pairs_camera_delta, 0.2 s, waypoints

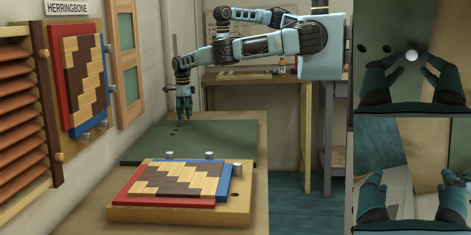R 224 -264 1879, 7 97 24, -41 25 -88, 112, tips 19 -66 131, 19 66 131, -19 66 131, -19 -66 131. L 36 -13 1733, 7 97 24, 19 -25 95, 36, tips 18 26 131, 19 -26 131, -19 -26 131, -19 26 131. Base. Camera 462, -7 -97 -24

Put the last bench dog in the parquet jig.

R: position x=+0 y=+0 z=+0 rotation rx=+0.1 ry=+0.0 rz=+0.1 | L: position x=+0 y=+0 z=-1 grip=+1 thumb thumb_x=+0 thumb_y=+1 thumb_z=+0 index index_x=+0 index_y=+0 index_z=+0 middle middle_x=+0 middle_y=+0 middle_z=+0 ring ring_x=+0 ring_y=+0 ring_z=+0 | base forward=+0 left=+0 turn_left=+0.0
